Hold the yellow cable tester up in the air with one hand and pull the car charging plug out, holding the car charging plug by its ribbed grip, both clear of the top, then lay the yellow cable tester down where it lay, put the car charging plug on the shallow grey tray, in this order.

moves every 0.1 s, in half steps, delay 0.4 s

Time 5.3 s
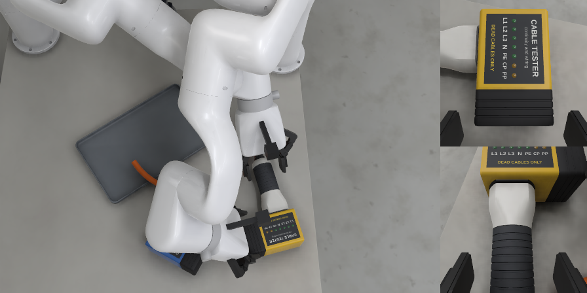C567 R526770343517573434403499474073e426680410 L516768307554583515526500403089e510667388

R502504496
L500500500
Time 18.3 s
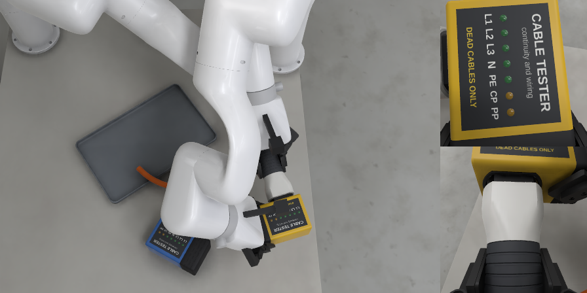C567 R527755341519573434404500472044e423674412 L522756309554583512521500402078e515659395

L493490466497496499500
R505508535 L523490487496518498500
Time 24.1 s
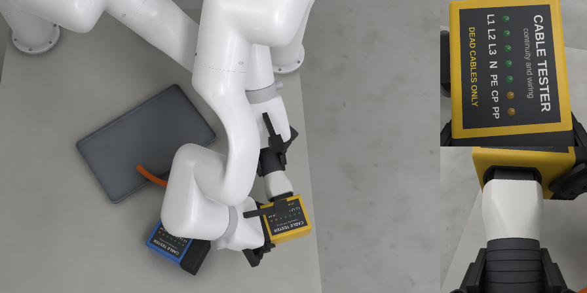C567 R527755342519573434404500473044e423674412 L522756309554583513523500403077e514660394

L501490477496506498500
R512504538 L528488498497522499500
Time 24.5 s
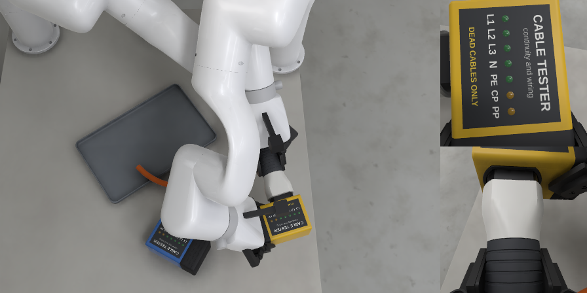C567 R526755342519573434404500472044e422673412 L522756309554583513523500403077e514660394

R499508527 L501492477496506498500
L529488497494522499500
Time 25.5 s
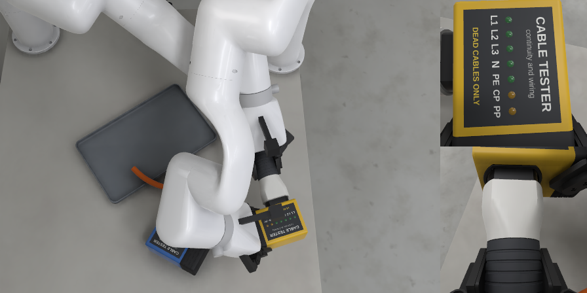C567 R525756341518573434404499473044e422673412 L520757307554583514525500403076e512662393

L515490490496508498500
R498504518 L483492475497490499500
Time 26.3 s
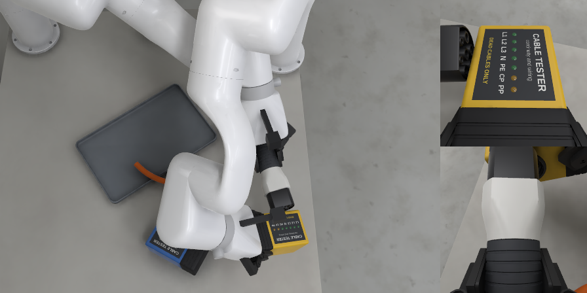C567 R526757346518574435404500473044e422673413 L521755305554583512523499403075e513662393

Re498502494 L517496503500504500500
R498498497 L471496486500484500500
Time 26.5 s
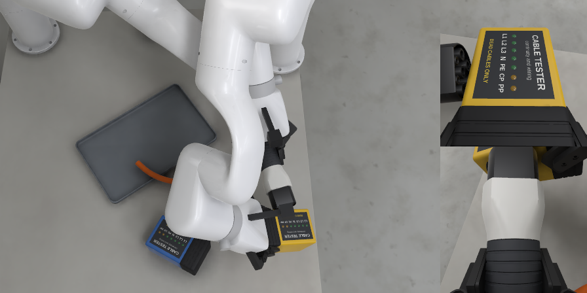C567 R526756346518574435404500473044e422673413 L524755306555583509519498402075e514659395

L479498495500496500500
R505496507 L525498515499516498500
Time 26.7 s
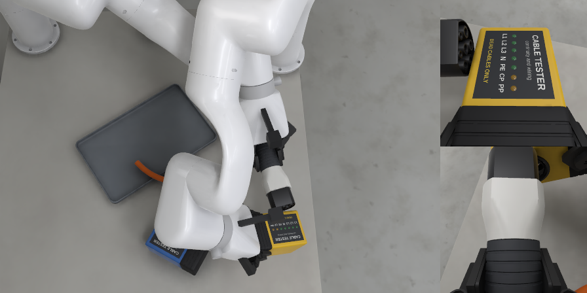C567 R526757346518574435404500473044e422673413 L520756305555583512523499403075e512662393

L517496503499504498500
L470496484500484500500
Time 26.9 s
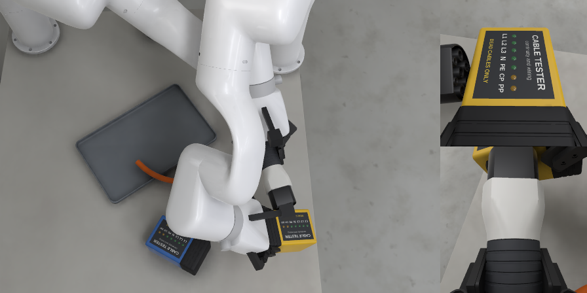C567 R526757346518574435404500473044e422673413 L525755306555583509519499402075e514659395

L469500490502490499500
R502498503 L509498506502504499500
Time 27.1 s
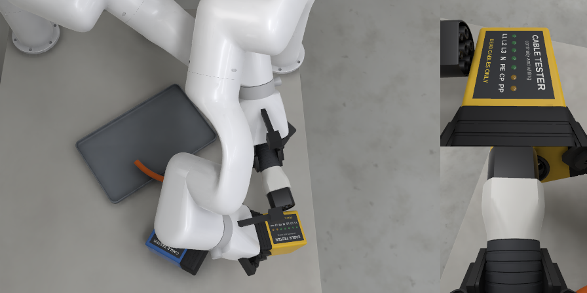C567 R526757346518574435404500473044e422673412 L520756305554583512522499403075e512662393

L523496508500508500500
R497498499
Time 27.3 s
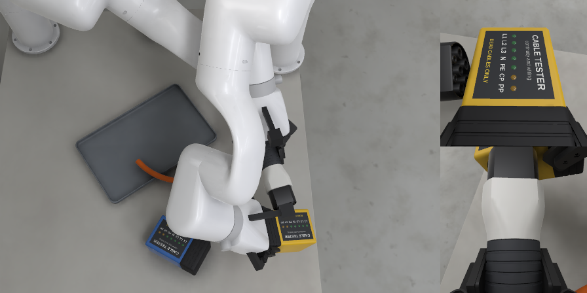C567 R526756347518574435404500473044e422673413 L524755306555583509520498402075e514659395

hold
R501498502 L497498499501500497500
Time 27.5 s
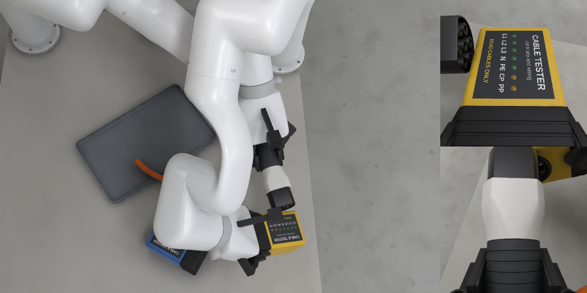C567 R526757346518574435404500473044e422673413 L519756305554583513524499403075e512663392

hold
hold
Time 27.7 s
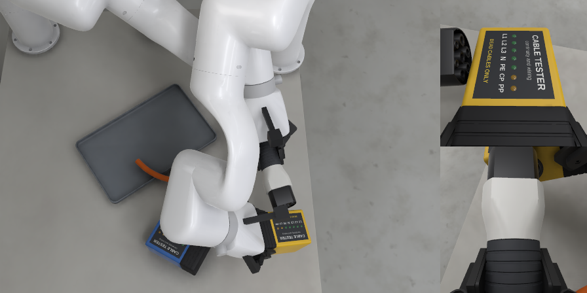C567 R526757347518574435404500473044e422673413 L522755306554584511521499402075e513661394

R495504513 L500496500
R492510527 L503498501
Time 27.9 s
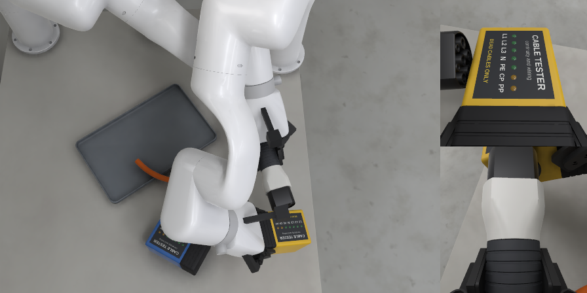C567 R526757346518574435404500473044e422673413 L522756306554584511521499402075e513661394

R491514540 L508512504501498497500
R491512540 L512526511502496496500
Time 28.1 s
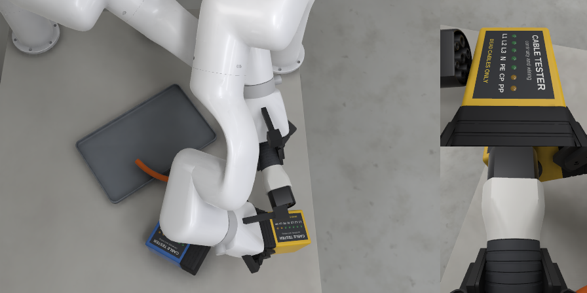C567 R526757346518574435404500473044e422673413 L522756306554583511521499402075e513661394

R491510536 L516538516504494495500
R492510530 L515538514503494498500
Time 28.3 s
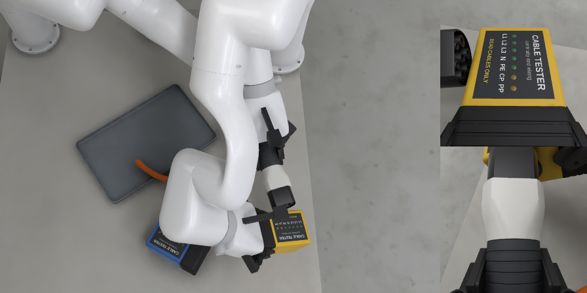C567 R526757347518574435404500473044e422672413 L522756306554583511521499402075e513661394

R494506519 L510536510503494498500
R497500507 L503536508503496498500
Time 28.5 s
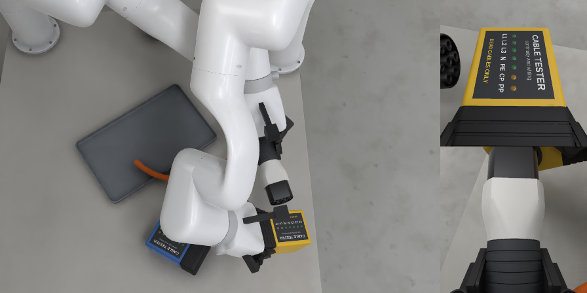C567 R525759351518574435404500473044e422671414 L523756306555583511521499402075e513661394

L488532501501498497500
L483528497
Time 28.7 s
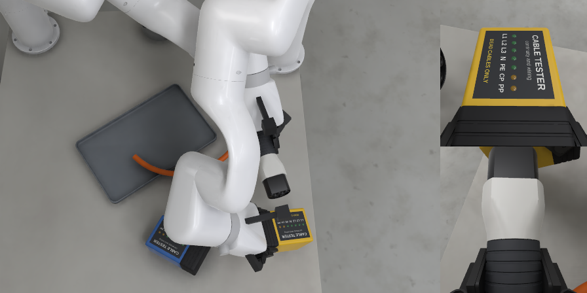C567 R524760355519574435404500473044e421670416 L524761308555582513523500403075e512662393

L481532496
L482532498
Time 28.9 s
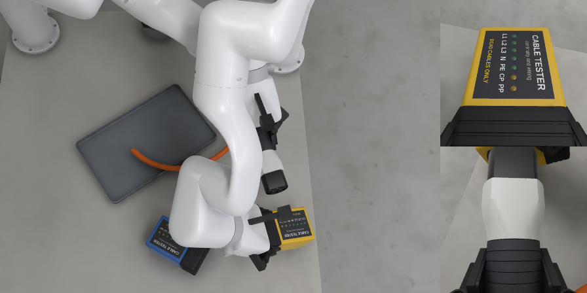C567 R523761357518574435404500473044e421669417 L526765309555582515526501403075e512663391

L484528499
L489526498499500503514
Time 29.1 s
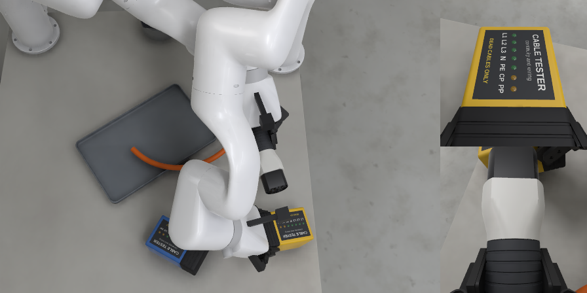C567 R523761357518574435404500473044e421669417 L525768309556581516527501404075e510665390

L492516498
hold
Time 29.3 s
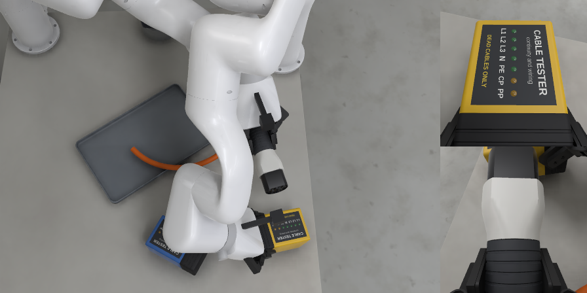C567 R523761357518574435404500473044e421669417 L523771308557581516526500404075e509667388

L498506501
L503502501
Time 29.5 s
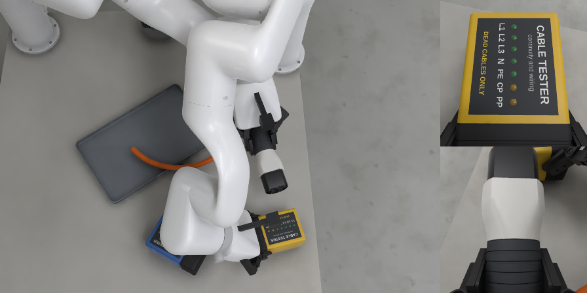C567 R523761357518574435404500473044e421669417 L521774308557581516527501404075e508669387

hold
hold
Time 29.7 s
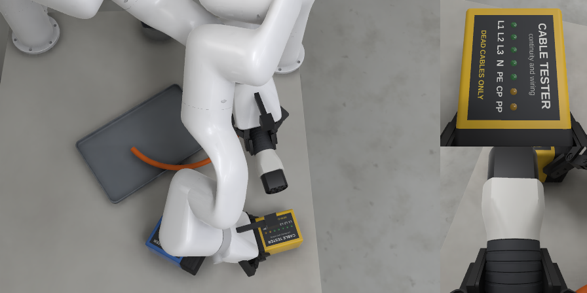C567 R523761357518574435404500473044e421669417 L521776308556581516527500404075e508670387

hold
L497478499
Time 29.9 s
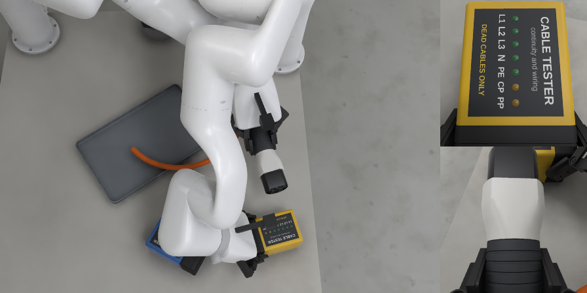C567 R523761357518574435404500473044e421669417 L520777308556581516527501404086e507670386

R498496501 L494456499
R491488501498502508500 L488430494
R481478501499502516500 L492420496
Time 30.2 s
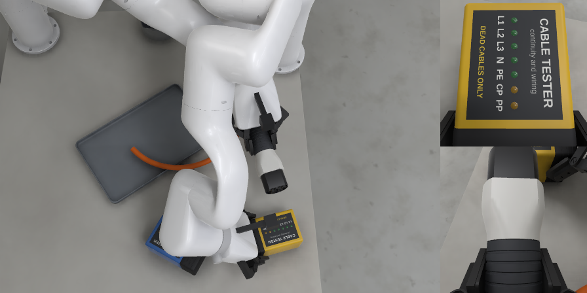C567 R523761357518574435404500473044e421669417 L520777308556581516527501404089e508670386

R471466503498504526500 L503416493500504500500
R456462504498506533500 L522424492502512499500
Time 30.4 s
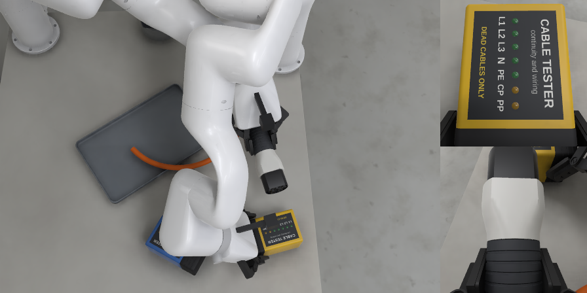C567 R523761357518574435404500473044e421669417 L520776308556581516527501404089e508669387

R447462505498510533500 L540440492502522499500
R439468506498516528500 L555448489502530499500
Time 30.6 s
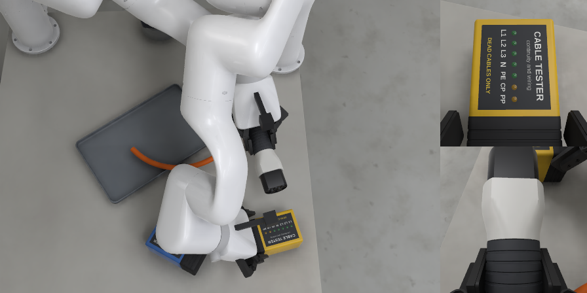C567 R522761357516574435404498473044e421669417 L519769308556581516527501404089e509667389

R432480508498526518500 L566450486500534500500
R426490510498534508500 L569452487500536500500
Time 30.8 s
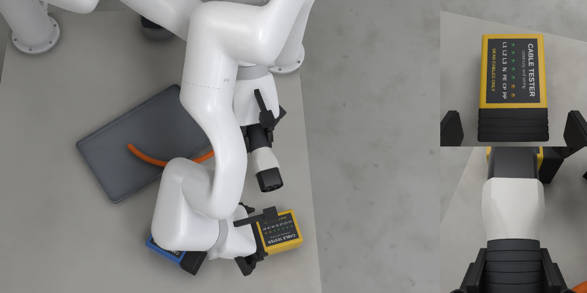C567 R519757358510575434404490474044e420667418 L519759307556582515525500403089e510664391

R419498510499538503500 L567450485500536500500
R415500510501538502500 L567454488500534500500
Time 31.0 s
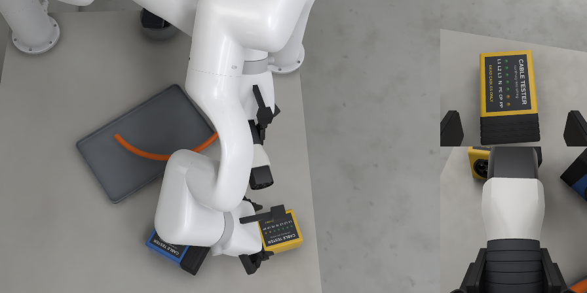C567 R514754358499575434405479477044e420666419 L523753306557581511518501402089e513661394

R410500511499538503500 L567454488500534500500
R412498510499540503500 L564456487500532500500
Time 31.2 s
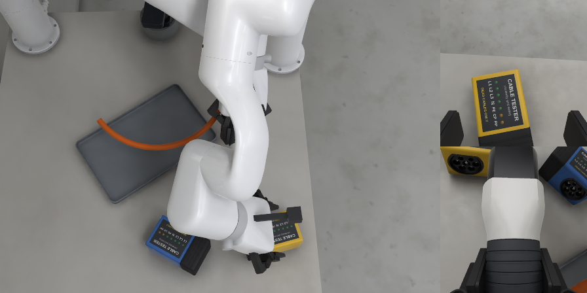C567 R507751359489575434405472485044e419664421 L530748305558581504506501400089e517657398

R411500513499540503500 L549466490500526500500
R410500511500540500500 L534476493498518501500
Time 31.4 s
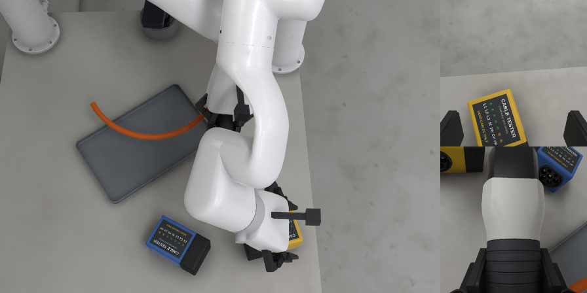C567 R499751360480574436404472498044e417662422 L537743303558581497493501400089e522653402

R409502512500540500500 L515486497
R413500511501538502500 L506494498
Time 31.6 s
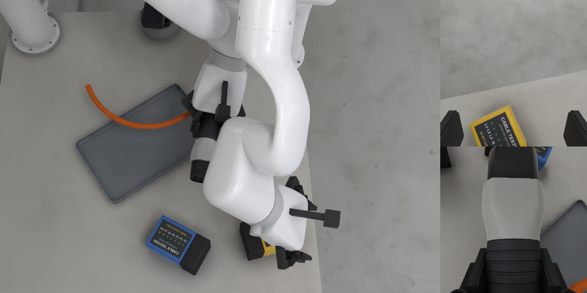C567 R490751361471574440405472511044e415660423 L544738302557581490480502402089e526650406

R414500513499538503500
R416498512499538503500
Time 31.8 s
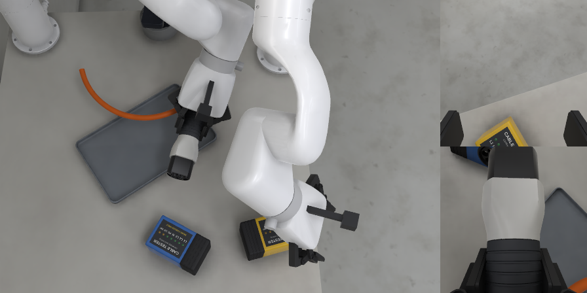C567 R482751362463574444407472524044e412658424 L550734301556581484471502404089e530648410

R432500508501530502500
R456500506501520502500
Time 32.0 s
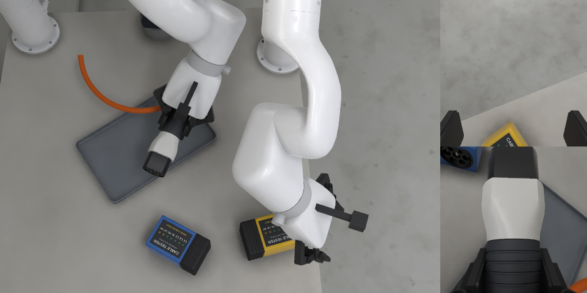C567 R472751364456575450411473537044e409656425 L552732300555582482467501406089e532647411

R478500503501510502500
R491498501
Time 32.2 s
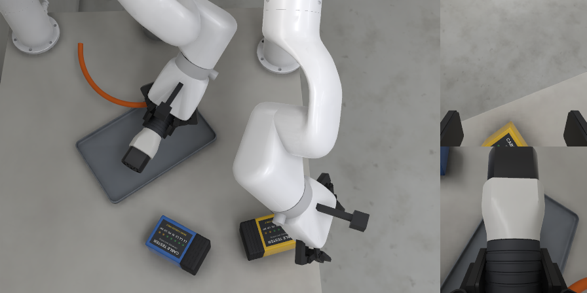C567 R463752365450574456417472548044e407655426 L552732300555582482467501406089e532647411

hold
hold
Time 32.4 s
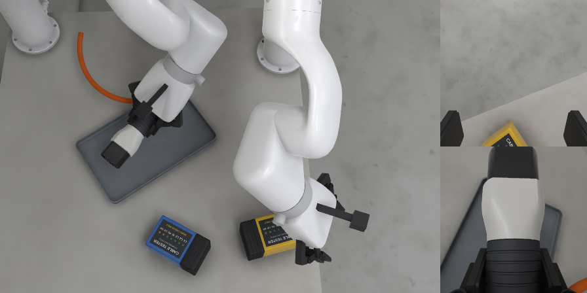C567 R456752366445575463423472558044e405653427 L552732300555582482467501406089e532647411

hold
R504520502497500495500
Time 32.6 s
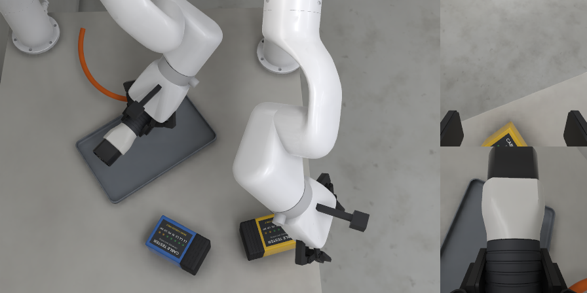C567 R453752367443575465426472561044e404653427 L552732300555582482467501406089e532647411

R505544504493502490500
R506566505490502485500
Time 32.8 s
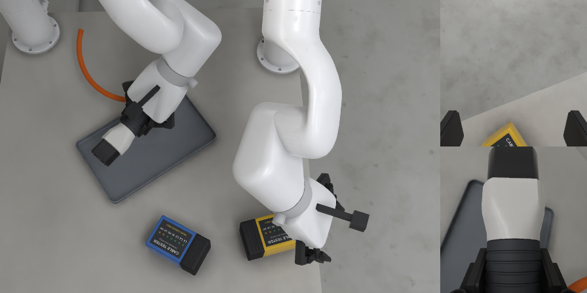C567 R453752366443575465426472561044e404653427 L552732300555582482467501406089e531647411

R509570506489500481500
R509564506489498481500
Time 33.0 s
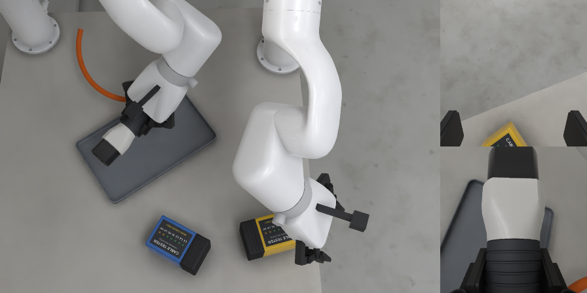C567 R453752367443575465426472561044e404653427 L552732300555582482467501406089e531647411

R506552505491500484500
R504540502495500489500
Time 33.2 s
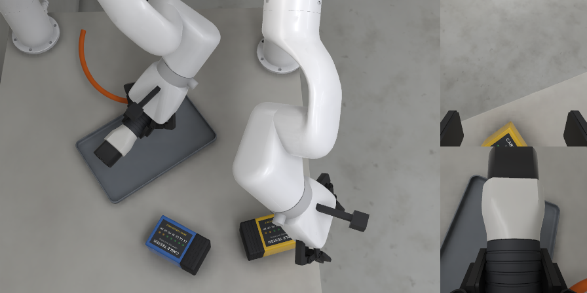C567 R454756367445576464425476562044e404653426 L552732300555582482467501406089e531647411

R504532502497500495500
R500528500498500497500
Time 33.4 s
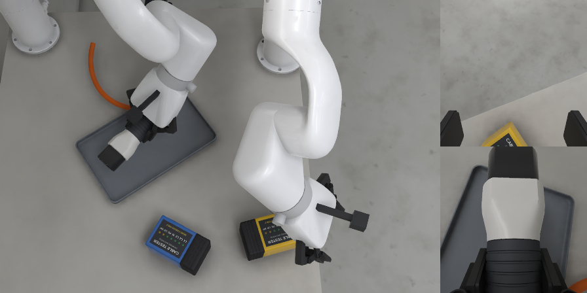C567 R454764367450578461424483563044e405654426 L552732300555582482467501406089e531647411

R501526502497500495524
R497516499
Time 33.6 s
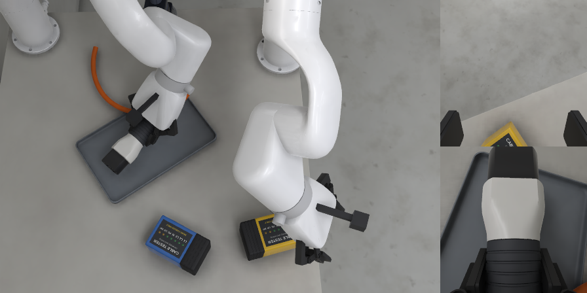C567 R455770368455579458423490563044e406654425 L552732300555582482467501406089e532647411

R500506500
hold
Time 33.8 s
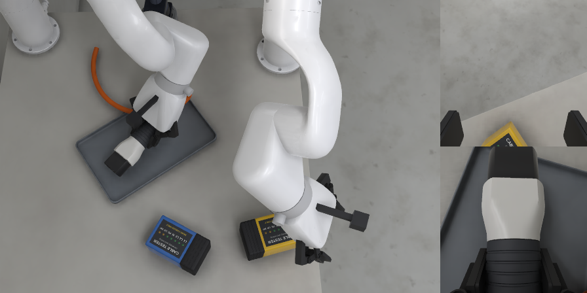C567 R455773368457579458423492564044e407655424 L552732300555582482467501406089e532647411

hold
hold
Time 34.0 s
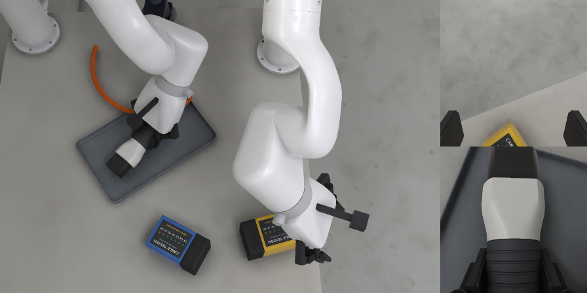C567 R455776368458580457423494564044e408656423 L552732300555582482467501406089e532647411

hold
hold
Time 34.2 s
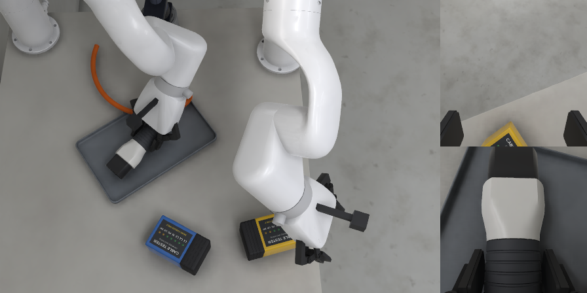C567 R455777368458580456423495564057e408656423 L552732300555582482467501406089e532647411

R505480507
R511456512
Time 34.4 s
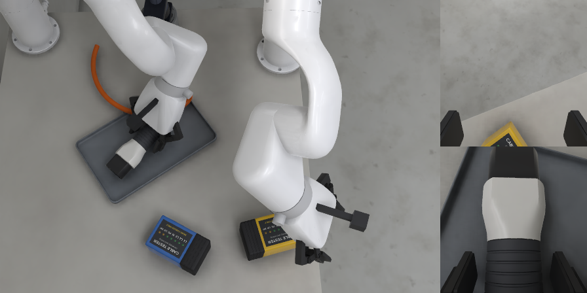C567 R455777368458580456423495564068e408656423 L552732300555582482467501406089e531647411

R520430518
R519422521
R525412522
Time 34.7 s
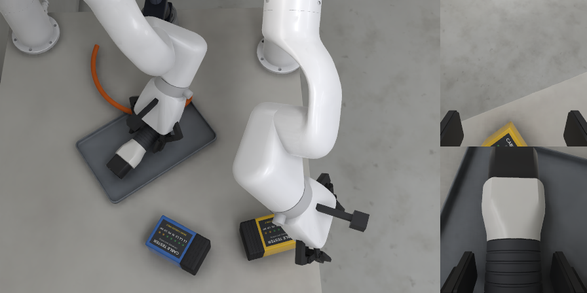C567 R455777368458580456423495564068e408656423 L552732300555582482467501406089e531647411

R524410525
R521424520
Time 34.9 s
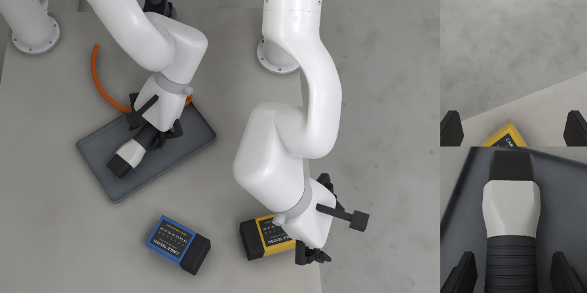C567 R456773369459580456423495564068e406655425 L552732300555582482467501406089e531647411

R516446516
R505474507
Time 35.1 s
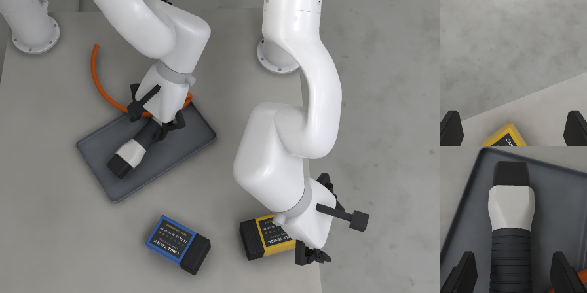C567 R458765371459580456423495564068e403652428 L552732300555582482467501406089e532647411

hold
hold
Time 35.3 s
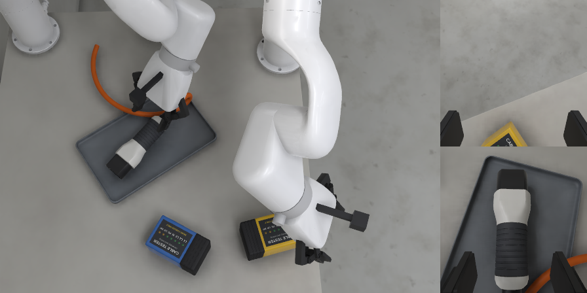C567 R461755373459580456423495564068e401650432 L552732300555582482467501406089e532647411

hold
hold
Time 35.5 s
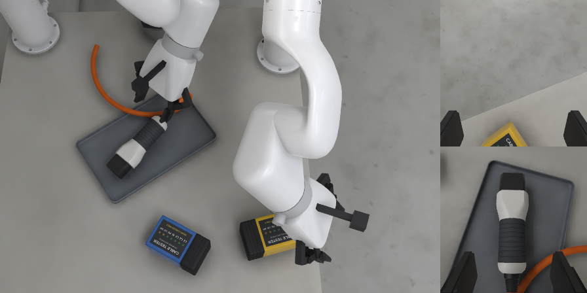C567 R462749375459580456423495564068e399649433 L552732300555582482467501406089e532647411

hold
hold
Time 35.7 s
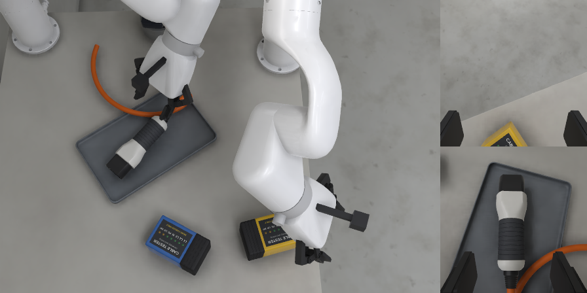C567 R462748376459580456423495564068e399649434 L552732300555582482467501406089e531647411

hold
hold
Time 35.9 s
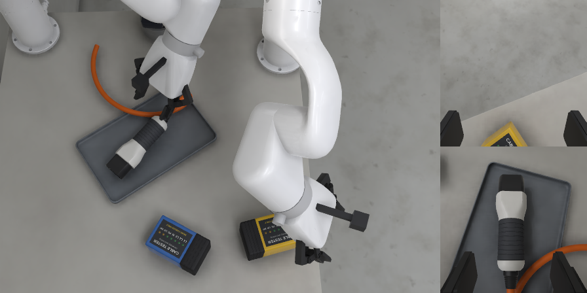C567 R462748376458580456423495564068e399649434 L552732300555582482467501406089e531647411

hold
hold
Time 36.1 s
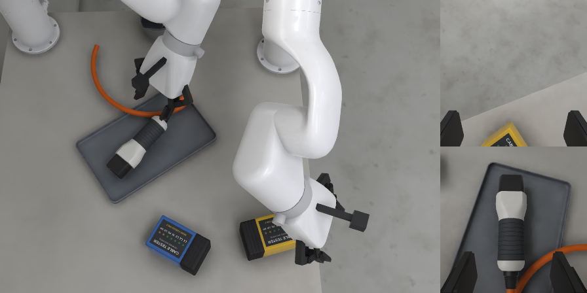C567 R462748376458580456423495564068e399649434 L552732300555582482467501406089e532647411

hold
hold
